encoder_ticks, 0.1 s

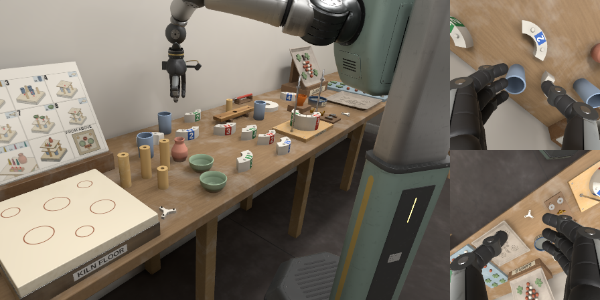R joints -28 138 27 105 -68 37 45, 501 -368 353, 0 0 -100, 0 100 0, 49, tips 0 -35 144, 23 33 146, 0 33 146, -23 33 146. L joints 117 64 -134 79 -74 15 87, 511 551 170, -1 1 -100, -96 27 1, 47, tips 0 33 145, 23 -32 146, 0 -32 147, -23 -31 147. Torso joints 756. Base. Camera -717 753 536, 85 -29 -44, -30 -95 5
1734,3615,2359,3240,1277,2467,2564,49,0,-35,144,23,33,146,0,33,146,-23,33,146,3382,2775,520,2946,1209,2217,3035,47,0,33,145,23,-32,146,0,-32,147,-23,-31,147,756,0,0,2048

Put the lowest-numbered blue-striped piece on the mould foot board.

1733,3616,2359,3239,1277,2467,2564,50,0,-35,145,23,33,146,0,33,146,-23,33,146,3359,2810,522,2875,1210,2219,3053,47,0,33,145,23,-32,146,0,-32,147,-23,-32,147,756,0,0,2048
